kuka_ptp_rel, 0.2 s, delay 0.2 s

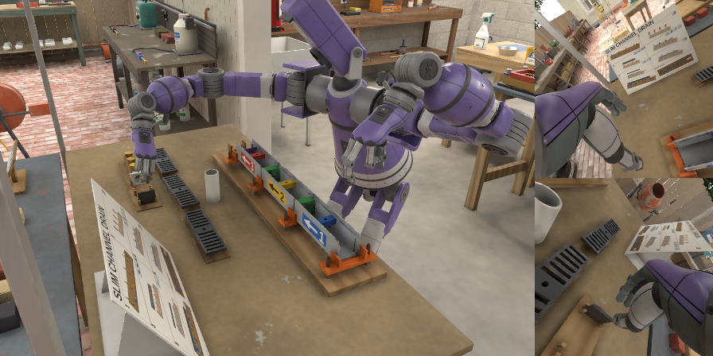R joints 122 62 -94 70 121 -59 -75, 610 -358 104, 26 -10 -96, 36 93 0, 18, tips 15 30 124, 24 63 125, 6 63 125, -10 40 66. L joints 149 74 -83 106 93 -88 24, 477 324 318, 0 0 -100, -99 17 0, 78, tips 15 0 124, 24 -93 125, 6 -93 125, -10 -40 66. Torso joints 395. Base. Camera 1193 735 728, -63 -61 -47, -69 72 0

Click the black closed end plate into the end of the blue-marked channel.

R: PTP_REL {A1 -2.72, A2 -0.14, A3 0.44, A4 -0.26, A5 0.21, A6 1.93, A7 -1.41}
R: GRIP(18.2)
L: GRIP(78.5)
